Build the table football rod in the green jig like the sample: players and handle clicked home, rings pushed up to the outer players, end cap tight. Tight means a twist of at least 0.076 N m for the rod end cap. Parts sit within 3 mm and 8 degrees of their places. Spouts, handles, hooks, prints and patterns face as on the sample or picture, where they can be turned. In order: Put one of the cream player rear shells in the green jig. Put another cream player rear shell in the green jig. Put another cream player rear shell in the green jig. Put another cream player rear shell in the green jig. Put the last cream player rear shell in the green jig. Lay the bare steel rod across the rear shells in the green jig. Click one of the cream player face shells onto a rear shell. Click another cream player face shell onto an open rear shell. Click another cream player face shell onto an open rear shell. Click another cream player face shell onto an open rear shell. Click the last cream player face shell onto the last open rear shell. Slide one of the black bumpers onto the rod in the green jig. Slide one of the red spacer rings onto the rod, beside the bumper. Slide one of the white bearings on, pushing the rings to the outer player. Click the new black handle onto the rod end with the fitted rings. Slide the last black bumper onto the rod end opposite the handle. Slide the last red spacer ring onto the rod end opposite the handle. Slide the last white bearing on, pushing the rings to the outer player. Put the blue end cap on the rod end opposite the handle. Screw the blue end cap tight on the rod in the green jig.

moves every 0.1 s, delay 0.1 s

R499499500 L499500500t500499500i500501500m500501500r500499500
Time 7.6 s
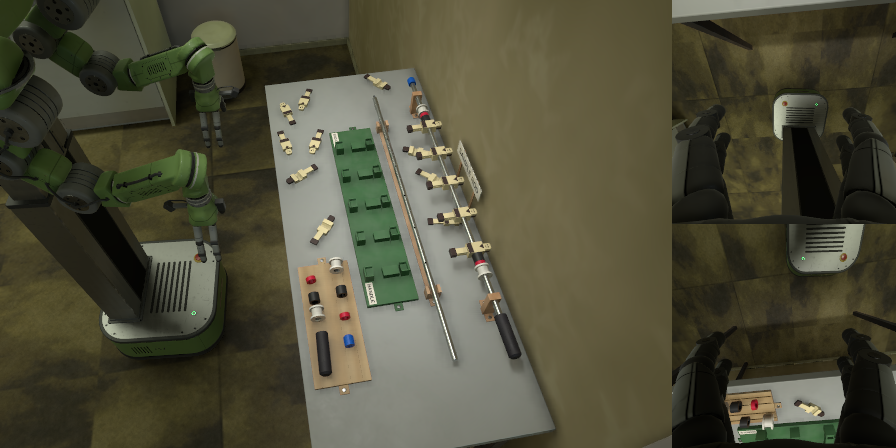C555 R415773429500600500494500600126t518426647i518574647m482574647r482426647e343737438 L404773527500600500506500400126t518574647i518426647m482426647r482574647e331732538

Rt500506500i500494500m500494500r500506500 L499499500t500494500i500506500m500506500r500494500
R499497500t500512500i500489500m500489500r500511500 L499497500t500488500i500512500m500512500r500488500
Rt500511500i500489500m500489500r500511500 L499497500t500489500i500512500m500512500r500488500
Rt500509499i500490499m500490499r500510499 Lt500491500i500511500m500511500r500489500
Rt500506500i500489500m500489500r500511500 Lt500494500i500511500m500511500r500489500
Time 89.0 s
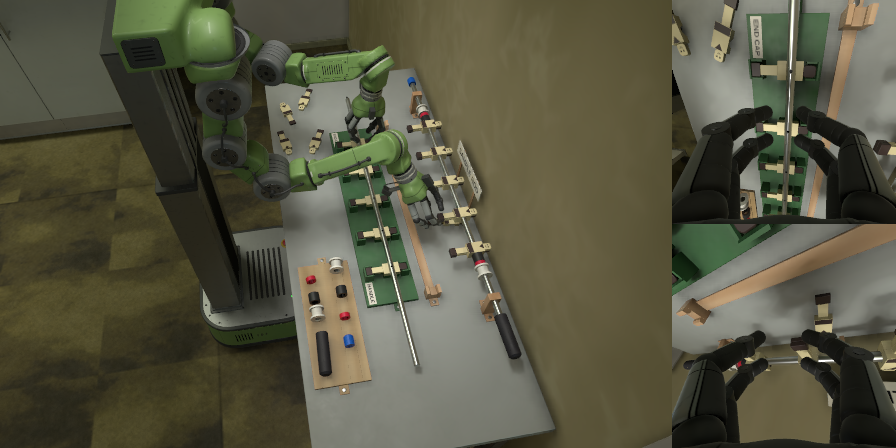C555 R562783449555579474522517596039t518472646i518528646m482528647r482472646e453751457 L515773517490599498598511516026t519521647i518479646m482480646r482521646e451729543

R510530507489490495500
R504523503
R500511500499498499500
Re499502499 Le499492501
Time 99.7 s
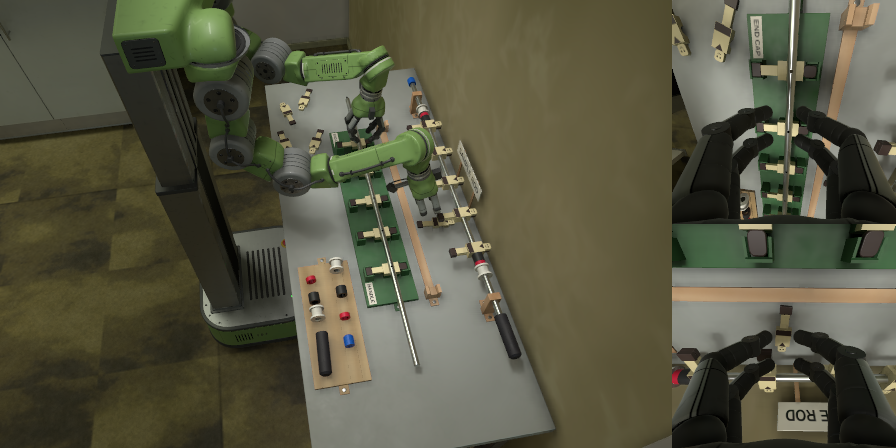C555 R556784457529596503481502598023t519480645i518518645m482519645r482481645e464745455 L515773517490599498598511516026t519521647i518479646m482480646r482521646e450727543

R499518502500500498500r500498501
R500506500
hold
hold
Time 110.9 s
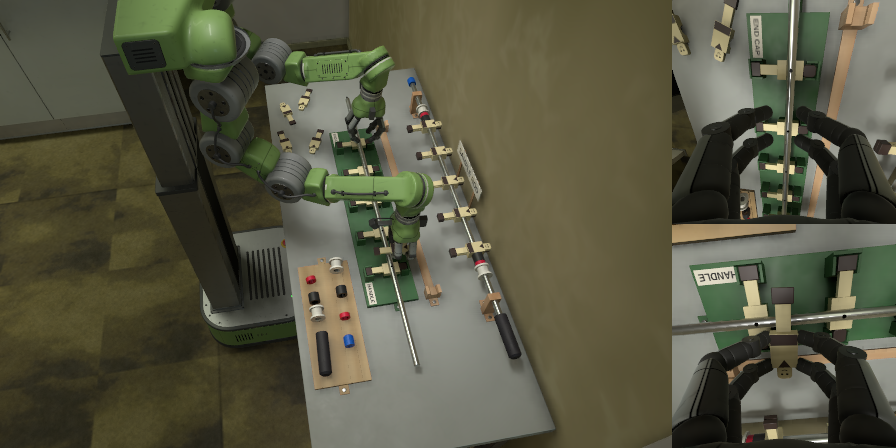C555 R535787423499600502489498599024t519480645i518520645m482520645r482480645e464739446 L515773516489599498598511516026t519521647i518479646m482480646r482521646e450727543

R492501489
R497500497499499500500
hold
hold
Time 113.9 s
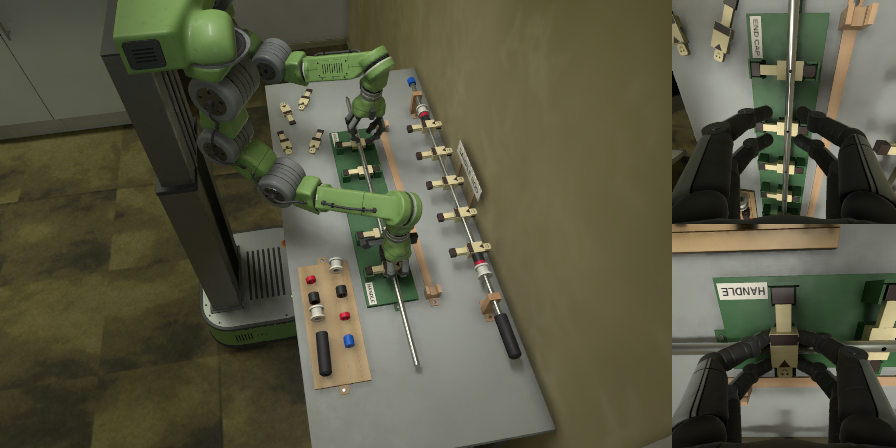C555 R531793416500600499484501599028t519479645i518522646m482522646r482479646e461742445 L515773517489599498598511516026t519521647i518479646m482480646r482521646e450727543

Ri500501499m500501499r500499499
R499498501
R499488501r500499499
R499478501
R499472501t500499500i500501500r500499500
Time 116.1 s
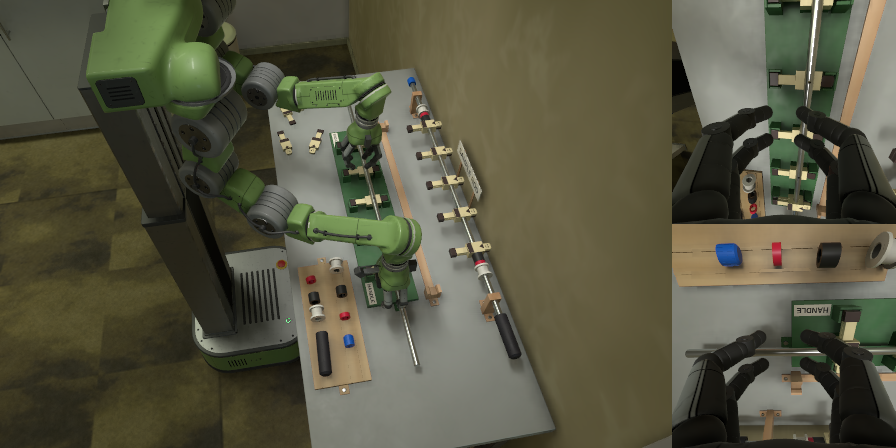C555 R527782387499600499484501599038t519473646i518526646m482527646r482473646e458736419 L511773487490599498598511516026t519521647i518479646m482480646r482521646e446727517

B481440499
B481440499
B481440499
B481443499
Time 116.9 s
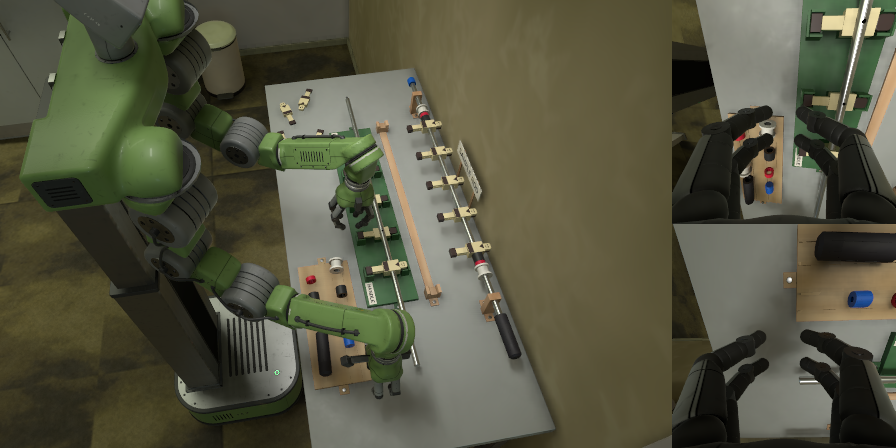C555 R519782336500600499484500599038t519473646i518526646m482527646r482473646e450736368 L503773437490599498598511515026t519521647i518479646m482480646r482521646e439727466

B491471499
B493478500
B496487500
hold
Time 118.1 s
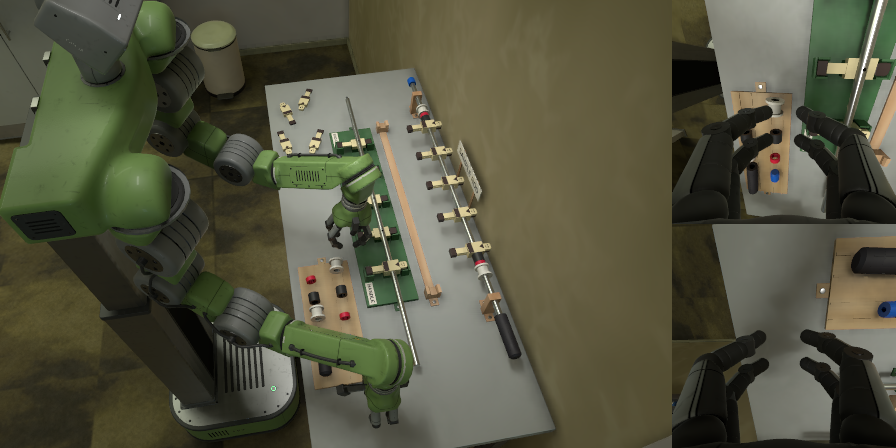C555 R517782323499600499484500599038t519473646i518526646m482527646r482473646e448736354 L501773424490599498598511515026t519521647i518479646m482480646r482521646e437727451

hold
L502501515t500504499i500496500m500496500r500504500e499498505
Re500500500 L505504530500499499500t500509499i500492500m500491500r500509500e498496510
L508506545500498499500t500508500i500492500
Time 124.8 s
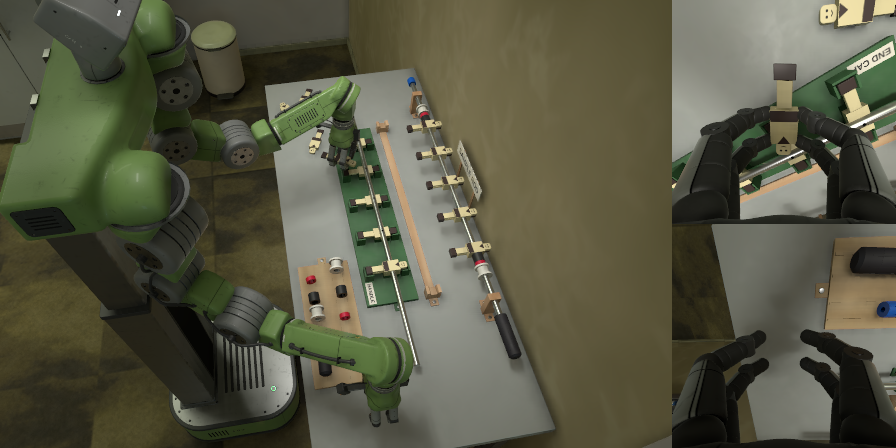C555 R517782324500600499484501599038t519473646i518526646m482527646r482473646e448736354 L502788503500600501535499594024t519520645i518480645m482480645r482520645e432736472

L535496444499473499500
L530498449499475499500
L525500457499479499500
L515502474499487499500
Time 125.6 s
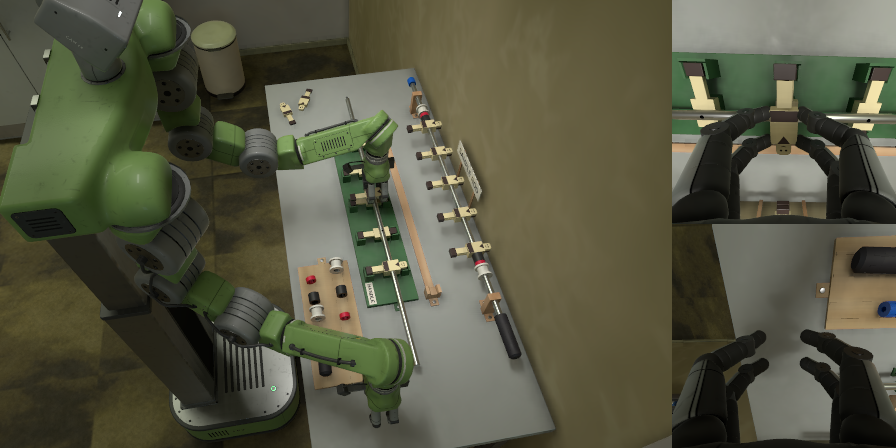C555 R517782324499600499484501599038t519473646i518526646m482527646r482473646e448736354 L522787473500600500484500599024t519520645i518480645m482480645r482520645e446737465

L499500501500500500500
hold
hold
L499507502
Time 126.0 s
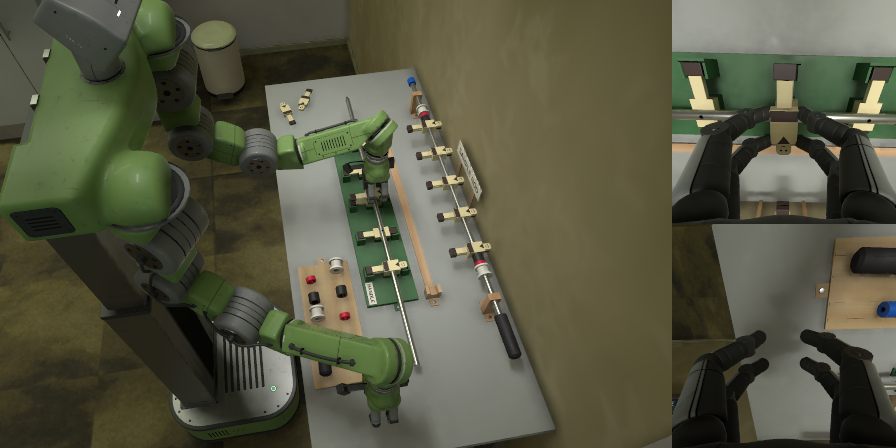C555 R517782324499600499484501599038t519473646i518526646m482527646r482473646e448736354 L522787473500600500484500599024t519520645i518480645m482480645r482520645e446737465

L500513503501500501500
L500513502
L500509501
L498508501
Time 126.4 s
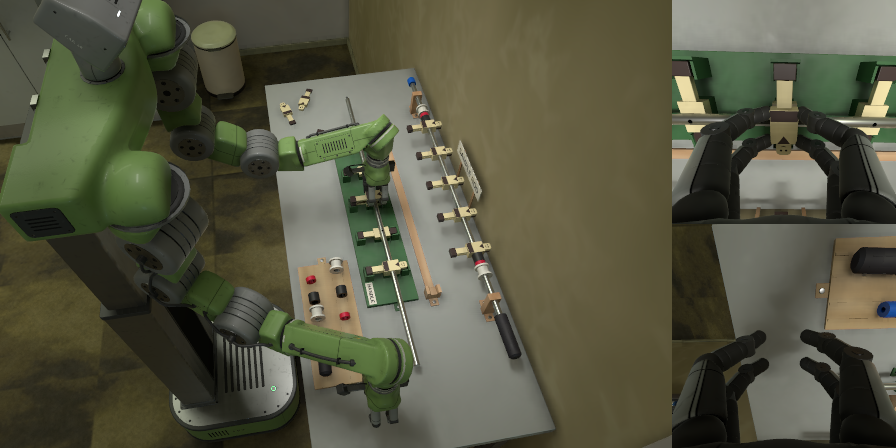C555 R517782324500600499484501599038t519473646i518526646m482527646r482473646e448736354 L522792473499600501484499599024t519520645i518480645m482480645r482520645e446738465

L498507501
L498508500
L498512500
L498516500
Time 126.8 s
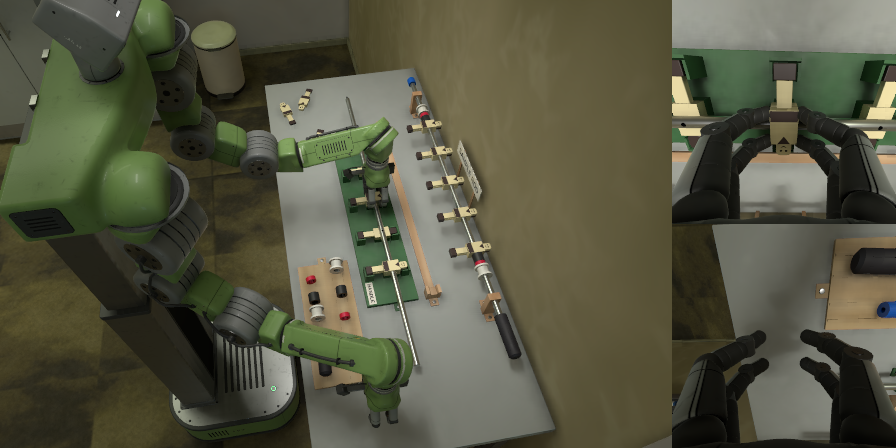C555 R517782324500600499484501599038t519473646i518526646m482527646r482473646e448736354 L522794474500600501484499599024t519520645i518480645m482480645r482520645e446738465

R501500501 L498519500
L498519501
L498518501
L498514501
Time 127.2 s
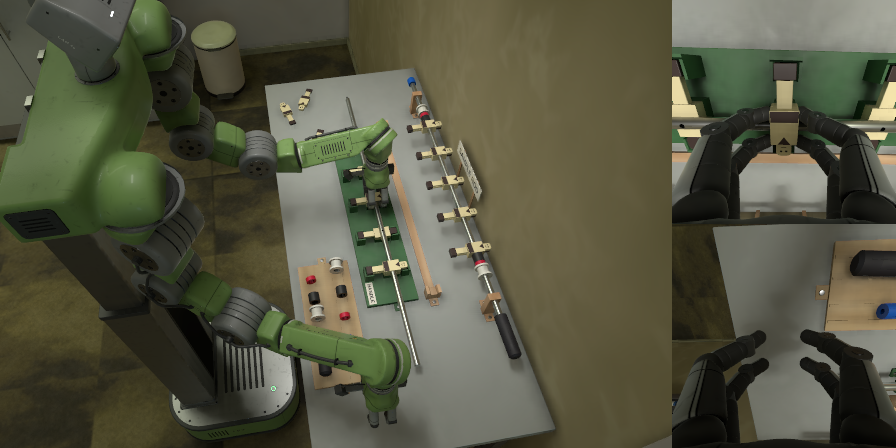C555 R516782324500600499484501599038t519473646i518526646m482527646r482473646e448736354 L522794473501600501484499599024t519520645i518480644m482480644r482520644e447739465

L498509501
L498505501
L498501501
hold
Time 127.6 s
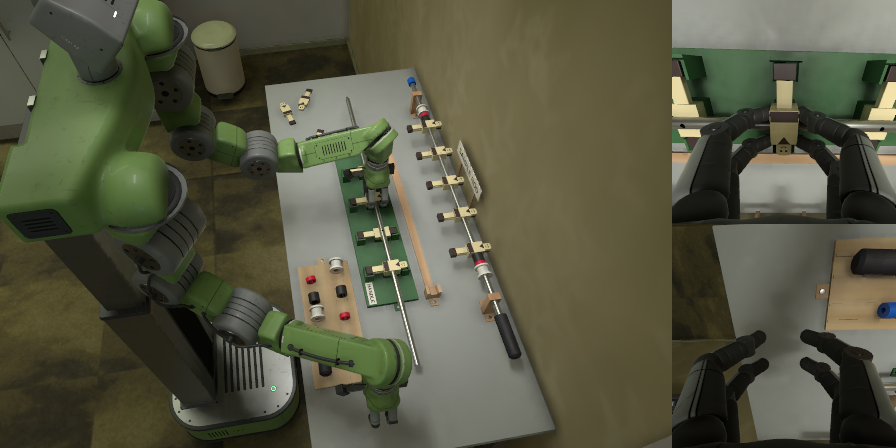C555 R517782324500600499484501599038t519473646i518526646m482527646r482473646e448736354 L522794473500600501484499599024t519520645i518480644m482480644r482520644e446739465

hold
hold
L498500501t500483493i500524490m500524490r500476490
L498499501t501500500i500501500m500501500r500499500
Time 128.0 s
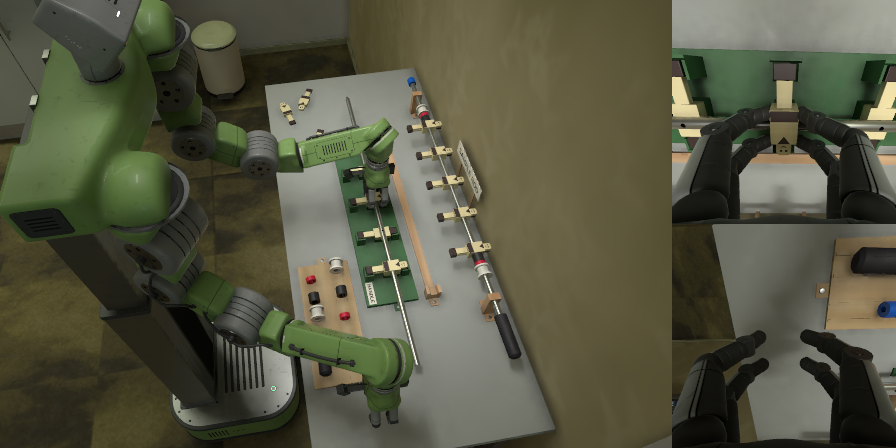C555 R517782324499600499484501599038t519473646i518526646m482527646r482473646e448736354 L522794473500600501484499599024t519520645i518480645m482480644r482520645e446739465

Lt500501500i500499500m500499500r500501500
L498499500t500502500r500501500
Lt500502500i500499500m500499500r500501500
Lr500501500
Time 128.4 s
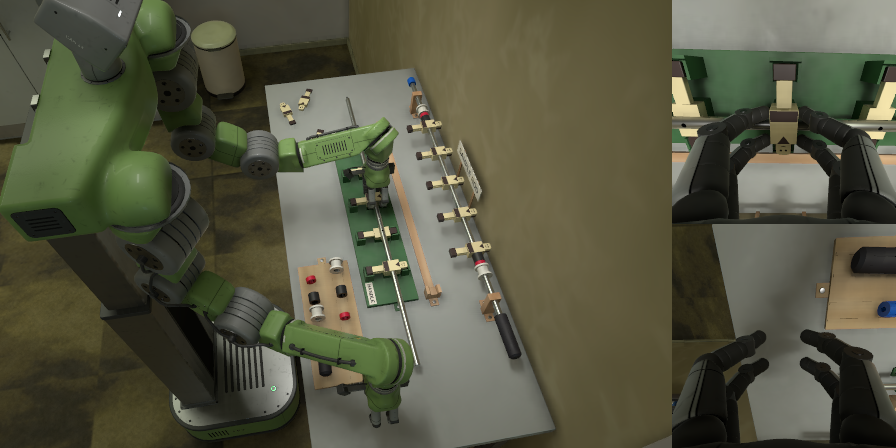C555 R517782324499600499484501599038t519473646i518526646m482527646r482473646e448736354 L522793473499600501484499599030t519523645i518477645m482477645r482523645e446739465

hold
hold
L499500501
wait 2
L498483501t500501500i500499500m500499500r500501500
L496469504500503500500t500502500i500498500m500498500r500502500
L488470518500515500500m500498500
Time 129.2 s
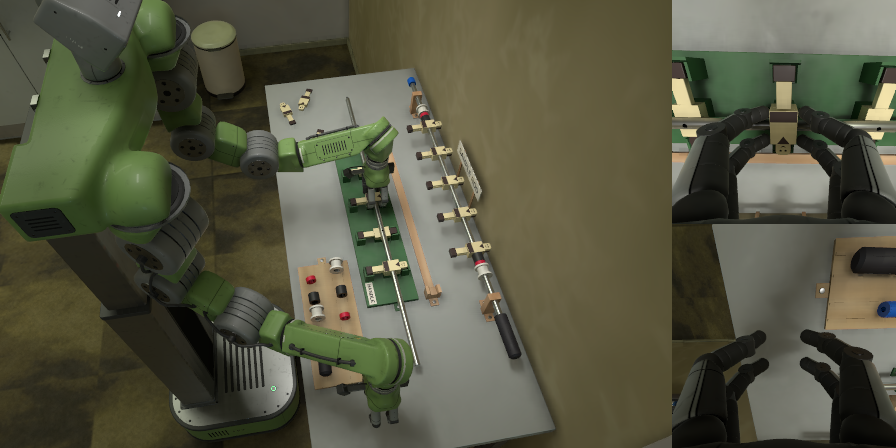C555 R517782324499600499484501599038t519473646i518526646m482527646r482473646e448736354 L522791474499600501484499599032t519524645i518476645m482477645r482523645e446738465

L478482532499528500500t499503501i500497501m500497501r500503501
L472493539499534500500t499503501i500497501m500497501r500503501
L471501541500535500500t499503501i500497501m500497501r500503501
L472504541501535501500
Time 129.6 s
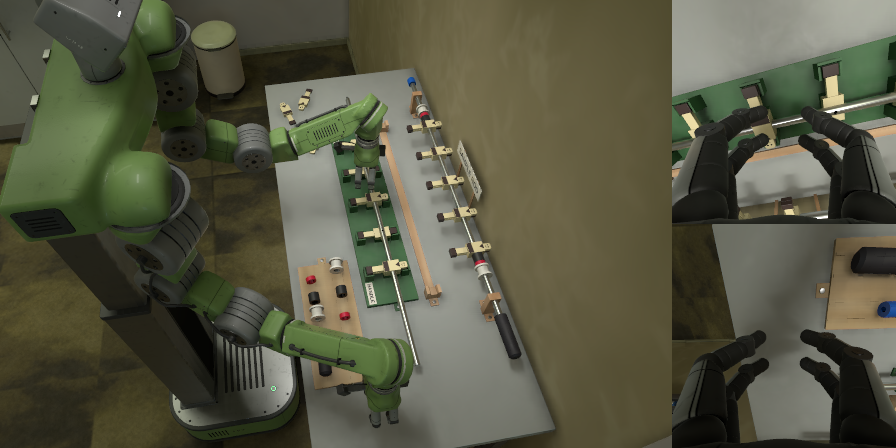C555 R517782324499600499484501599038t519473646i518526646m482527646r482473646e448736354 L514783484500600500518500598038t519527646i518473646m482474646r482526646e440735469

L472504540500536501500m500498500r500502500
L472504540500536500500t500501500i500499500
L472505540500536500500m500499500
L472504540501535500500
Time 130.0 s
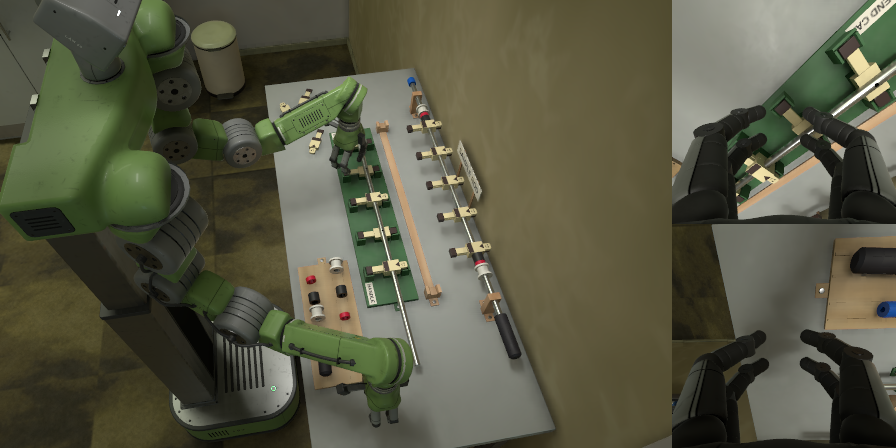C555 R517782324499600499484501599038t519473646i518526646m482527646r482473646e448736354 L503785502500600499564500577041t518528647i518472646m482471646r482529646e433734472

L472504540501535500500
L471504540501536500500
L472504540501536500500
L472505540501536500500
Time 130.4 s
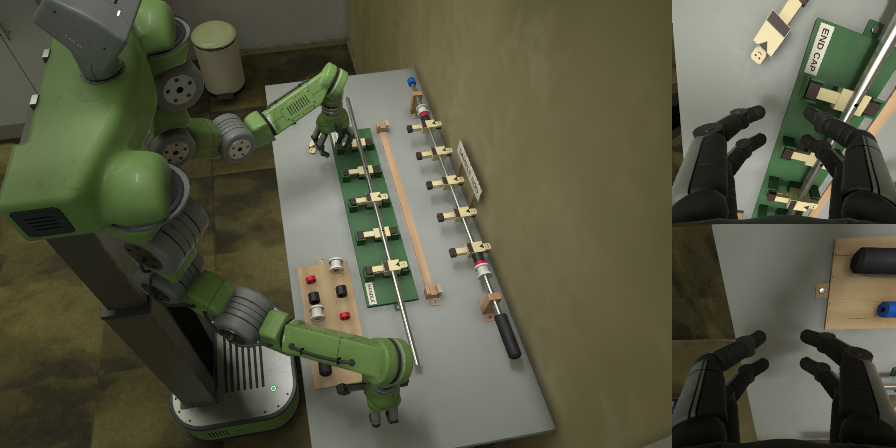C555 R517782324500600499484501599038t519473646i518526646m482527646r482473646e448736354 L491787519500600500594500535042t518529647i518471646m482471646r482529646e428733475

L473507538500535500500
L476513534500530500500
L481518527501523500500
L489516514501514500500
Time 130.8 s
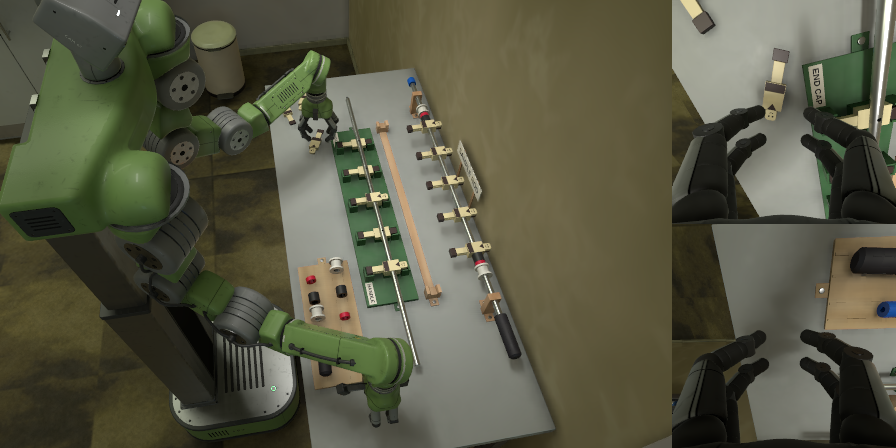C555 R517782324500600499484501599038t519473646i518526646m482527646r482473646e448736354 L480790535500600499599500486042t518529647i518471646m482471646r482529646e426731480

L496508504
L499503500
hold
hold
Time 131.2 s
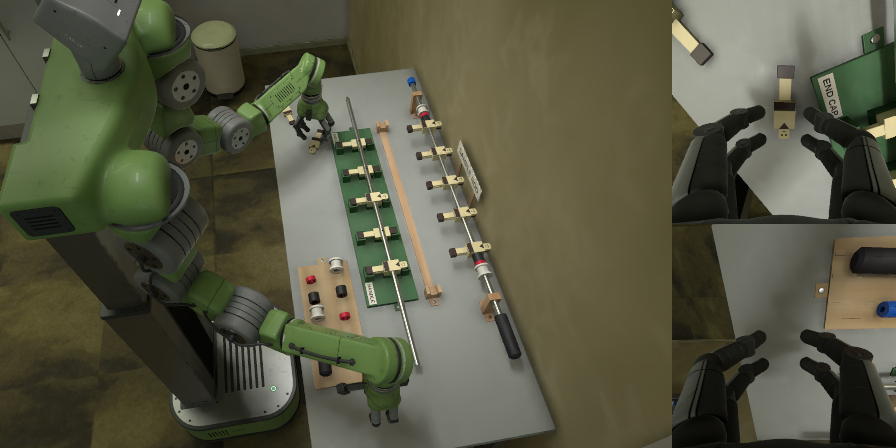C555 R517782324499600499484501599038t519473646i518526646m482527646r482473646e448736354 L477795539500600500597500474042t518529647i518471646m482471646r482529646e426732481

hold
hold
L499508499
L499516498
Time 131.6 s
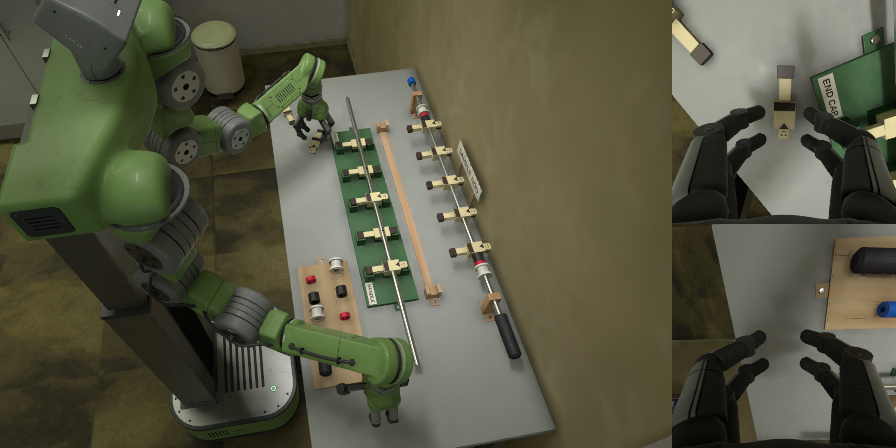C555 R517782324499600499484501599038t519473646i518526646m482527646r482473646e448736354 L478795539500600500597500474042t518529647i518471646m482471646r482529646e426732481

L499517498
L500514500
L499510500
L499507500
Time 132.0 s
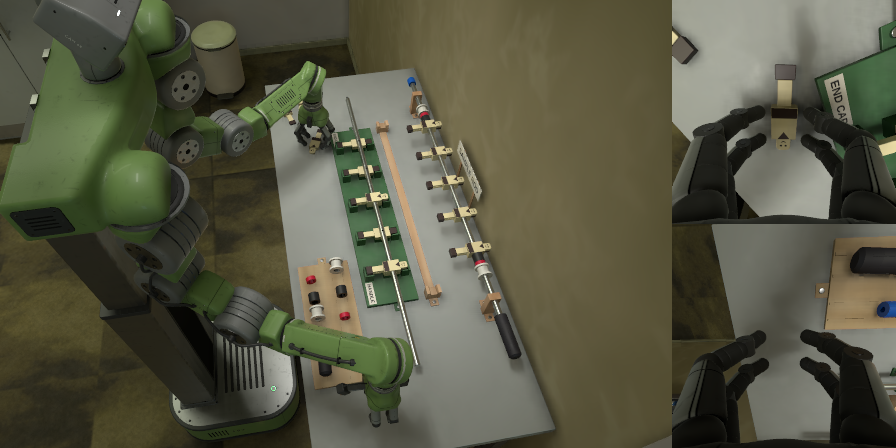C555 R517782324499600499484501599038t519473646i518526646m482527646r482473646e448736354 L478802538500600500597500474042t518529647i518471646m482471646r482529646e426735481

L499504500
hold
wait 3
Lt500495500i500505500m500505500r500495500
Lt500489500i500511500m500511500r500490500
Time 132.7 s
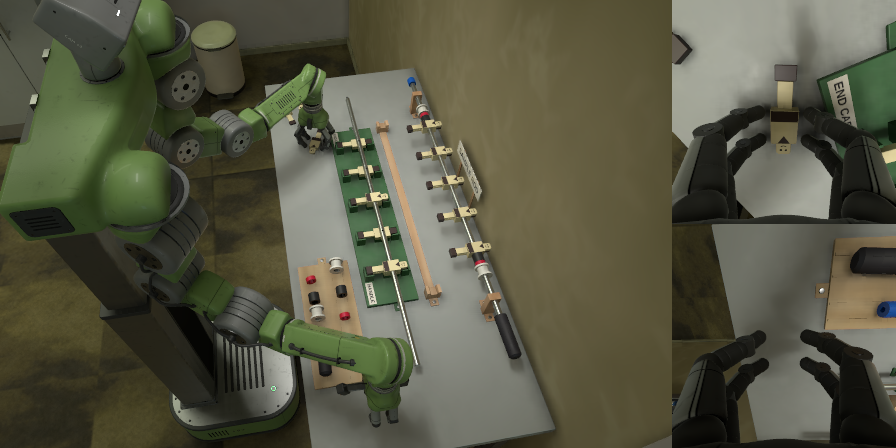C555 R517782324499600499484501599038t519473646i518526646m482527646r482473646e448736354 L478804538500600500597500474042t518529647i518471646m482471646r482529646e426735481

Lt500496499i500507499m500506499r500494499
Lt500485494i500523492m500522492r500478492
Lt500474487i500537481m500537481r500463481
Lt500466482i500545472m500545472r500455472
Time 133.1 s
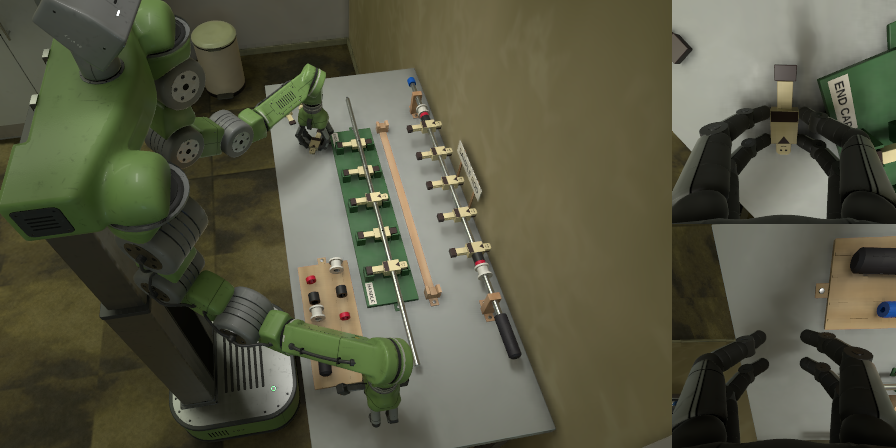C555 R517782324499600499484501599038t519473646i518526646m482527646r482473646e448736354 L477804538500600500597500474027t518522646i518479646m482479645r482522645e426735481

Li500544473m500544473r500456473
Lt500468483m500543474r500457474
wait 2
L499485499
L500469498500499500500
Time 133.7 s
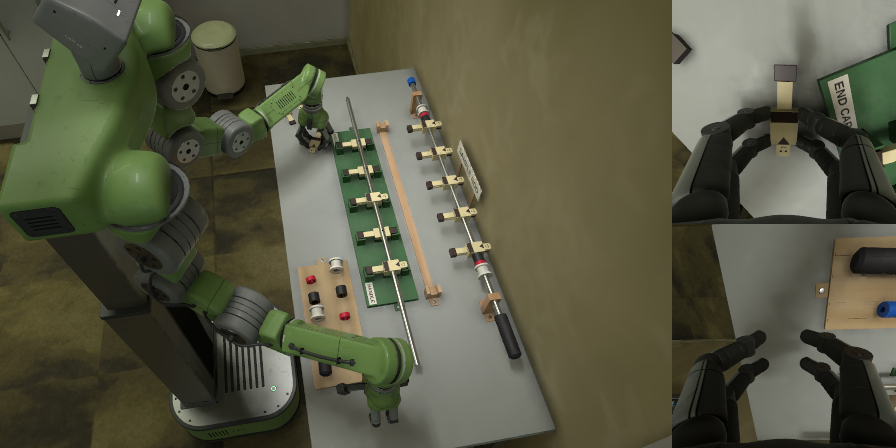C555 R517782324500600499484501599038t519473646i518526646m482527646r482473646e448736354 L478804538500600500597500474024t518520645i518480645m482480645r482520645e426735481

L505459489500493500500
L511459477500486500500
L519472462500478500500
L525487451500471500500
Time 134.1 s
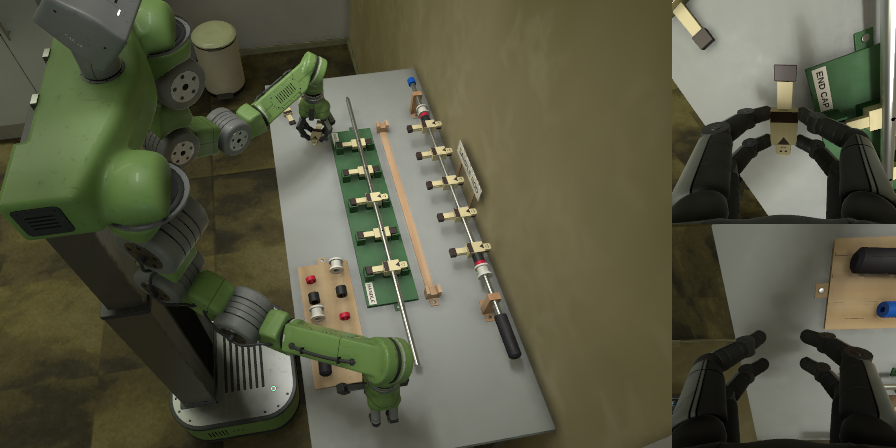C555 R517782324499600499484501599038t519473646i518526646m482527646r482473646e448736354 L480789534500600501599500484024t518520645i518480645m482480645r482520645e425732479

L527497446499468501500
L527500446499467500500
L527501447499467500500
L527501447499467499500
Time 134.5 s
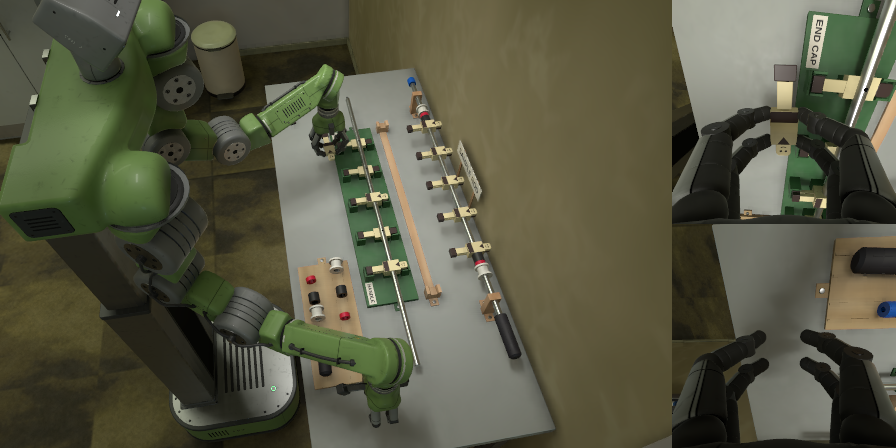C555 R517782324499600499484501599038t519473646i518526646m482527646r482473646e448736354 L491786512500600501596500528024t518520645i518480645m482480645r482520645e426734472

L527501447499467499500
L526501446499468499500
L527501446499468500500
L527501447499467500500
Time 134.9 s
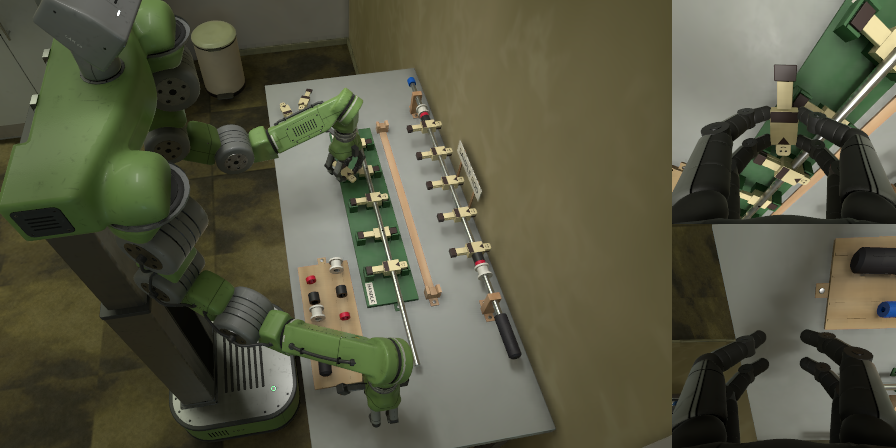C555 R517782324499600499484501599038t519473646i518526646m482527646r482473646e448736354 L503787490500600501572499569024t518520645i518480645m482480645r482520645e430737468

L527501447499467499500
L527500447499467499500
L527500447499468499500
L526500448499468499500
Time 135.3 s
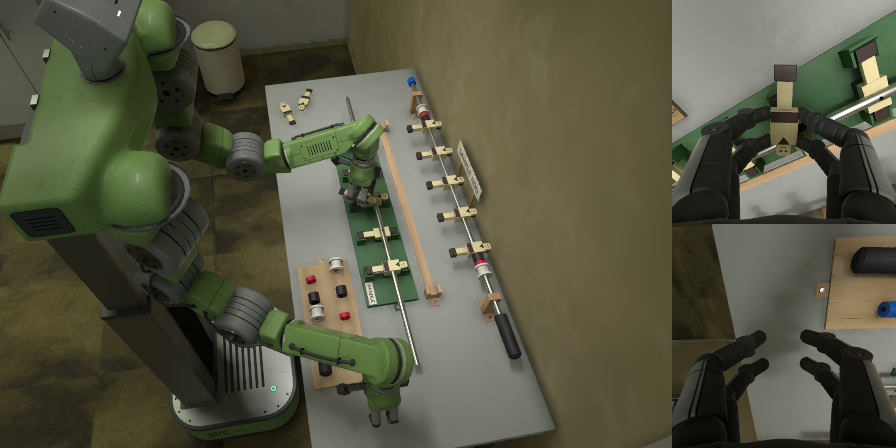C555 R517782324499600499484501599038t519473646i518526646m482527646r482473646e448736354 L515787467500600501532499595024t518520645i518480645m482480645r482520645e439738463

L524500453499471499500
L520500461499476500500
L512500476499485500500
L505499490499493499500
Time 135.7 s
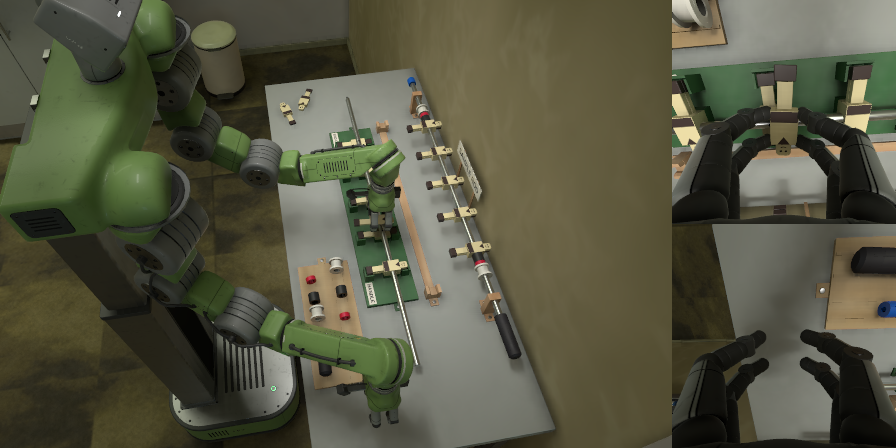C555 R517782324499600499484501599038t519473646i518526646m482527646r482473646e448736354 L525788447499600501490499600024t518520645i518480645m482480645r482520645e449737456

L500499498
L499499500
hold
hold
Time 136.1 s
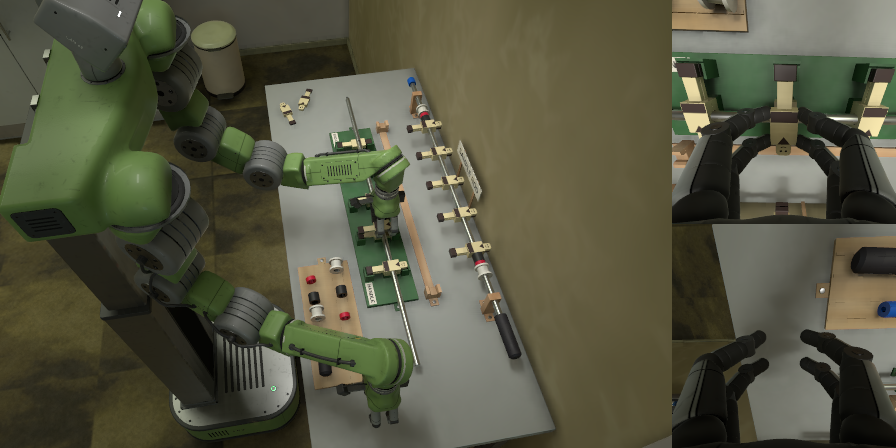C555 R517782324500600499484501599038t519473646i518526646m482527646r482473646e448736354 L526788444500600500484500599024t518520645i518480645m482480645r482520645e451737455

hold
hold
L499506502
L500512502500500501500
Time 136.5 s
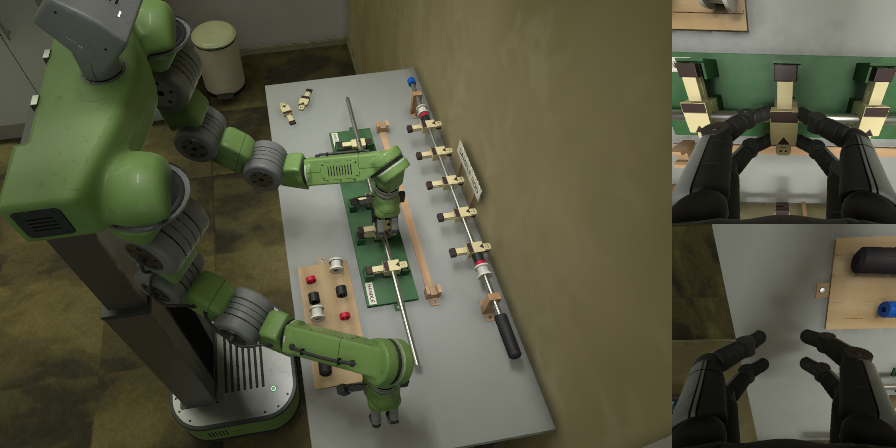C555 R517782324499600499484501599038t519473646i518526646m482527646r482473646e448736354 L527788444500600500484500599024t518520645i518480645m482480645r482520645e451737455

L500513502
L500509501
L498507501
L498507501
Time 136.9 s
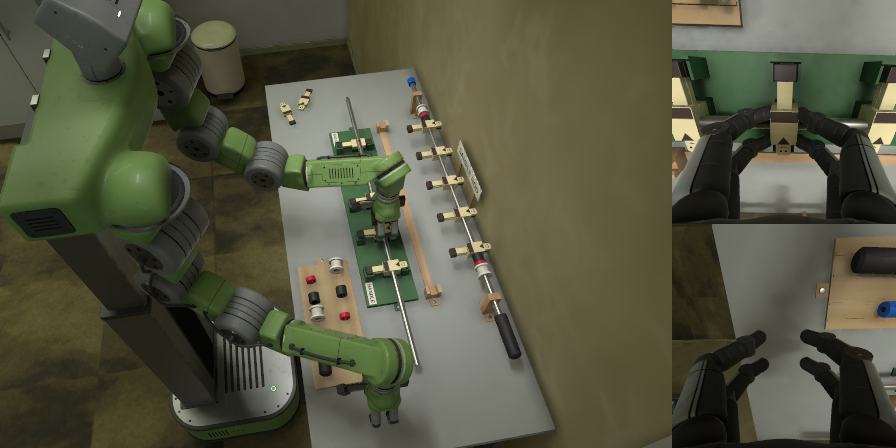C555 R517782324499600499484501599038t519473646i518526646m482527646r482473646e448736354 L527793445499600500484500599024t518520645i518480645m482480645r482520645e451738455

L498508501
L498512501
L498516501
L498519501
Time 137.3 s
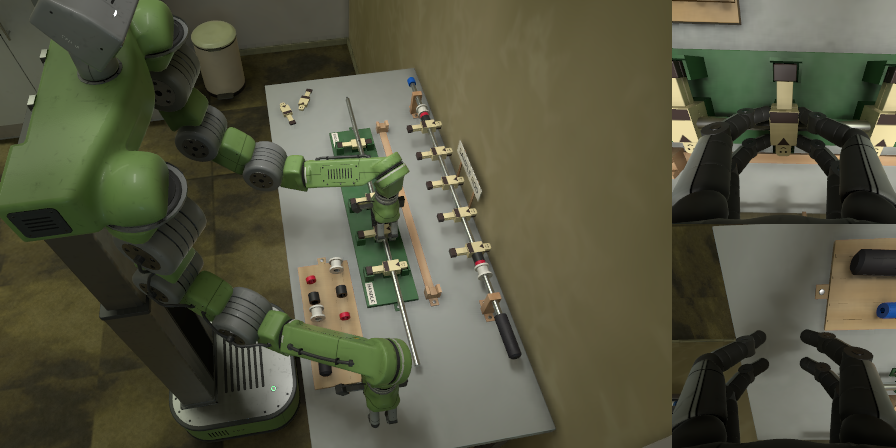C555 R516782324500600499484501599038t519473646i518526646m482527646r482473646e448736354 L527794445500600500484500599024t518520645i518480645m482480645r482520644e451738455

hold
hold
L498514501
L498509501
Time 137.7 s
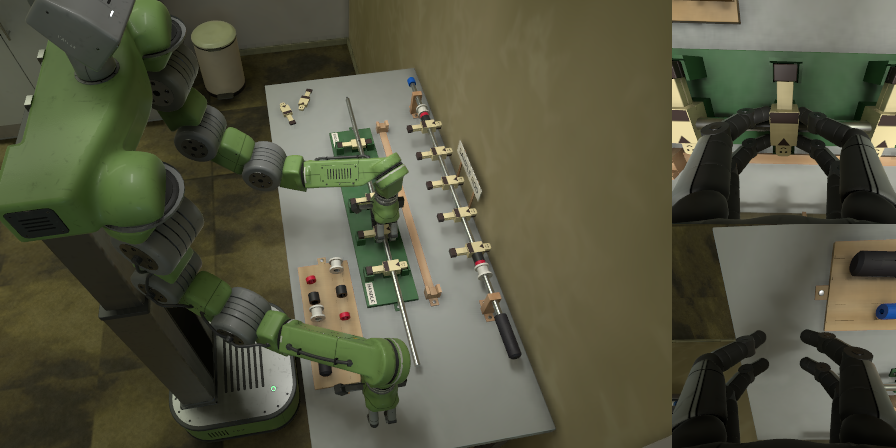C555 R516782324500600499484501599038t519473646i518526646m482527646r482473646e448736354 L527794445501600500484500599024t518520645i518480645m482480644r482520644e452738455

L498505501
L498501501
hold
hold
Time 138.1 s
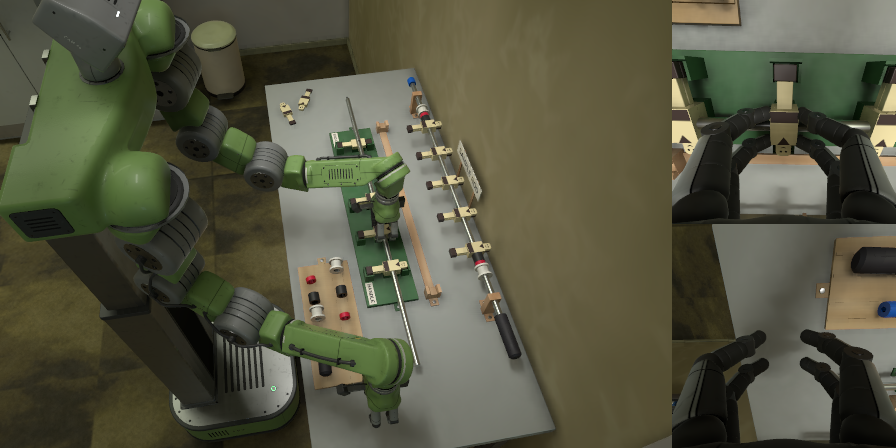C555 R517782324499600499484501599038t519473646i518526646m482527646r482473646e448736354 L527794445499600500484500599024t518520645i518480645m482480645r482520644e451738455

hold
L499500501t500483493i500525490m500525490r500476490
L499499501t501500500i500501500m500501500r500499500
Lt500501500i500499500m500499500r500501500
Lt500501500m500499500r500501500
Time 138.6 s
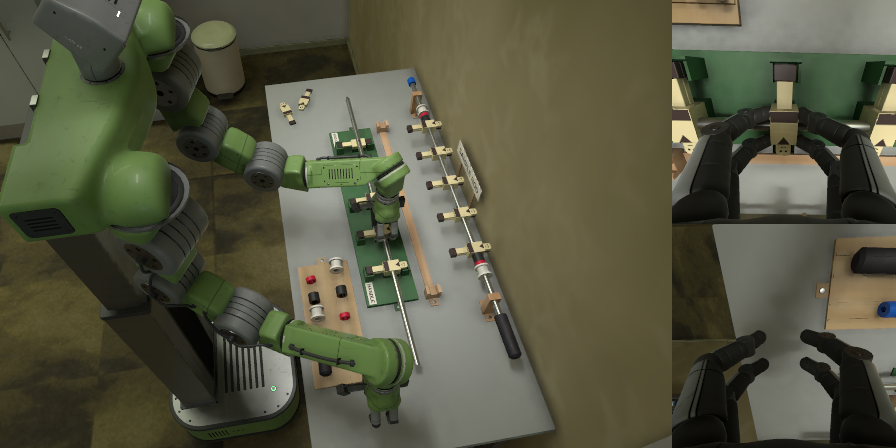C555 R517782324499600499484501599038t519473646i518526646m482527646r482473646e448736354 L527794445499600500484500599026t519521645i518479646m482479645r482521645e451738455

Lt500501500i500499500m500499500r500501500
Lt500501500
L499497501t500502500i500499500m500499500r500502500
L498483501t500503500i500498500m500498500r500502500
L497470506500502500500t500502500
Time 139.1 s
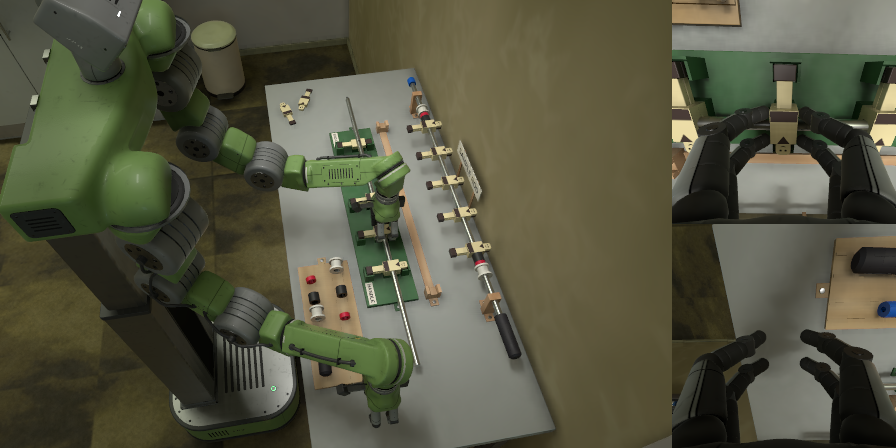C555 R517782324499600499484501599038t519473646i518526646m482527646r482473646e448736354 L527793445499600500484500599032t519524645i518476646m482476645r482524645e451738455

L488472527500510500500i500497500m500498500r500502500
L479483549500519500500t500502501i500497501m500497501r500503501
L473495561500524500500t500503501i500497501m500497501r500503501
L473502564500525500500m500497501r500503501
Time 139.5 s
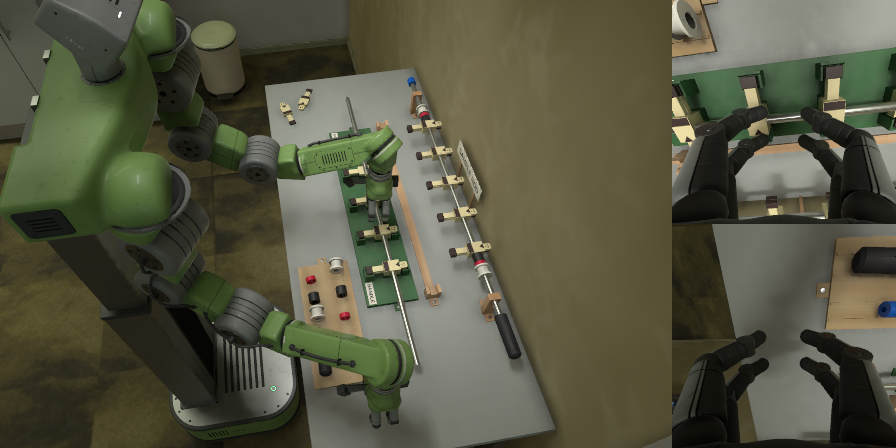C555 R517782324499600499484500599038t519473646i518526646m482527646r482473646e448736354 L521783458500600500503500600037t519526646i518473646m482474646r482526646e447737459

L473506565501525501500i500498500
L473506565501525501500t500501500
L473507564500526501500m500499500r500501500
L473507564500526500500
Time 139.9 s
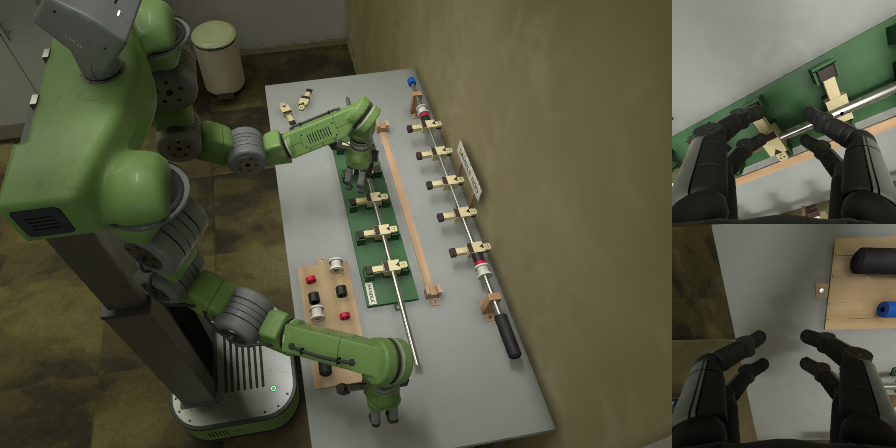C555 R517782324499600499484501599038t519473646i518526646m482527646r482473646e448736354 L510785485500600500538501592041t519528646i518471646m482472647r482528646e438737467

L472506564501525500500
L472505564501525500500
L472506565501525500500
L473506565501525500500
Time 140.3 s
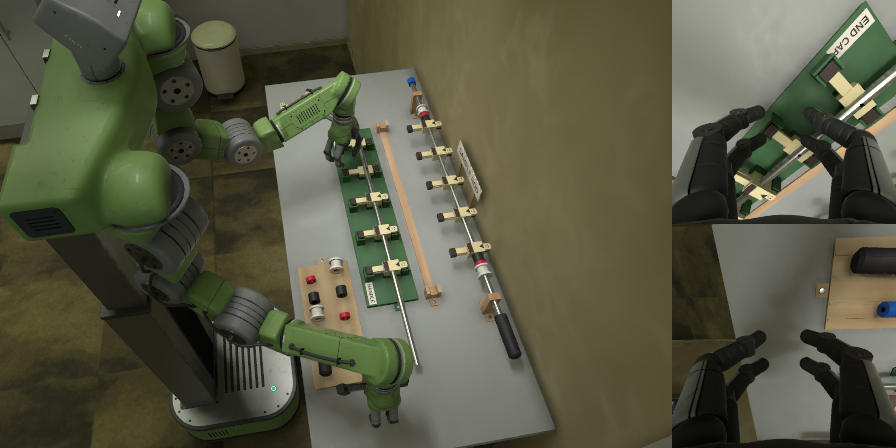C555 R517782324500600499484501599038t519473646i518526646m482527646r482473646e448736354 L499787512500600499569501572042t519529646i518471646m482471647r482529646e433737474

L473506564501525500500
L473506564501526500500
L473506564501526500500
L473505564501525500500
